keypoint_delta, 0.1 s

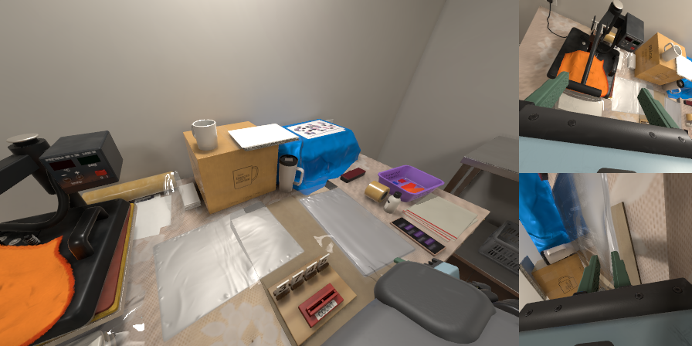R 428 528 279, -32 52 79, 19 85 -48, 19. L -472 -5 -55, -20 64 74, 86 -24 44, 110. Base. Head -29 34. Camera 575, 0 56 83, 100 0 0

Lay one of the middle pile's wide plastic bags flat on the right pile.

R500500500499495503501504498 L500500500
